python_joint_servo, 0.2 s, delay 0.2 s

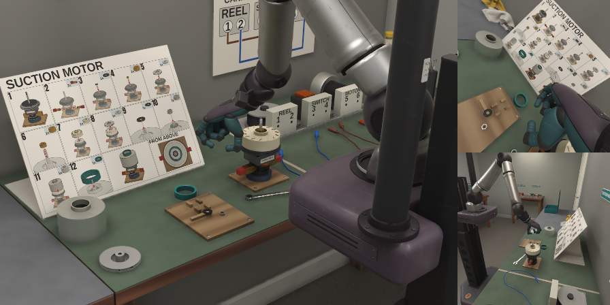R joints -15 44 -30 113 -74 -39 56, 535 1 133, 0 1 -100, 90 44 1, 17, tips 17 24 106, 17 67 107, 6 44 74, -10 40 66, -21 40 59. Torso joints 787. Base. Camera -594 898 808, 70 -57 -43, -63 -78 2
arm.servo_j([-0.257, 0.773, -0.520, 1.976, -1.291, -0.674, 0.972])
arm.gripper.move(0.017)
arm.move_thumb(0.017, 0.024, 0.106)
arm.move_index(0.017, 0.067, 0.107)
arm.move_middle(0.006, 0.044, 0.074)
arm.move_ring(-0.010, 0.040, 0.066)
arm.move_little(-0.021, 0.040, 0.059)
torso.move(0.787)
base.move(0.000, 0.000, 0.000)

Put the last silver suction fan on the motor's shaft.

arm.servo_j([-0.472, 0.811, -0.432, 2.023, -1.067, -0.608, 0.810])
arm.gripper.move(0.014)
arm.move_thumb(0.017, 0.026, 0.106)
arm.move_index(0.017, 0.068, 0.107)
arm.move_middle(0.006, 0.043, 0.074)
arm.move_ring(-0.010, 0.040, 0.067)
